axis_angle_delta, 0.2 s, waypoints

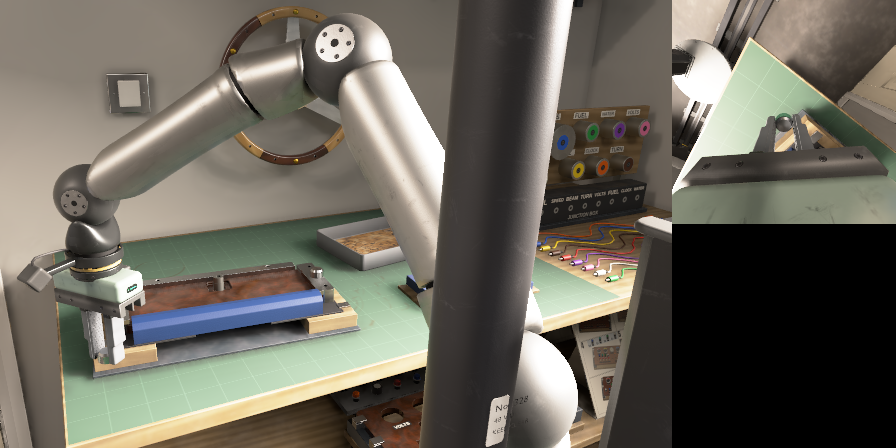R 455 327 909, 0 0 -100, 75 66 0, 23. Base. Camera -287 352 1333, 84 -43 -32, -44 -90 2

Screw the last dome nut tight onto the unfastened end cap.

position: 3.8 -0.6 2.8; rotation: 0.00 0.00 1.00 23.0; gripper: 0.0
base: 0.0 0.0 0.0
